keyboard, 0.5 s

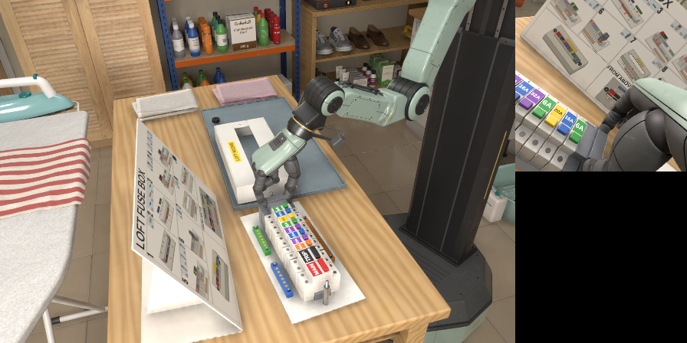R 8 656 798, -2 100 0, -94 -1 -33, 22, tips 20 29 148, 20 85 150, 8 54 75, -13 52 67. Base. Camera 735, -3 59 81, 100 5 0

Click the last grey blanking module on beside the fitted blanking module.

> d1 r5 w1 x15
